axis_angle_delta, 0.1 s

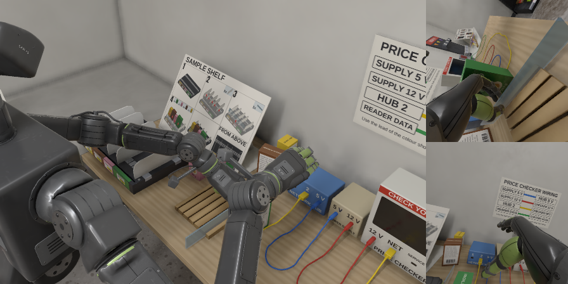R 482 -370 262, 64 26 -73, 76 -35 54, 96, tips 15 -12 123, 21 106 124, 4 106 125, -13 107 122, -28 104 102. L 480 -235 53, 44 -10 -89, 21 98 -1, 12, tips 15 -33 124, 23 -61 125, 6 -60 126, -10 -40 65, -21 -40 59. Base. Camera -190 -676 887, 63 49 -61, 62 -79 0

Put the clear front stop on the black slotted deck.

right position: 0.0 0.0 0.0; thumb: 0.0 0.0 0.0; ring: 0.0 0.0 0.0
left position: 0.0 0.0 -0.8; rotation: 0.72 0.49 -0.49 0.1; gripper: 1.3; thumb: 0.0 0.0 0.0; index: 0.0 -0.1 0.0; middle: 0.0 0.0 0.0; ring: 0.0 0.0 0.0; little: 0.0 0.0 0.0
base: 0.0 0.0 0.0
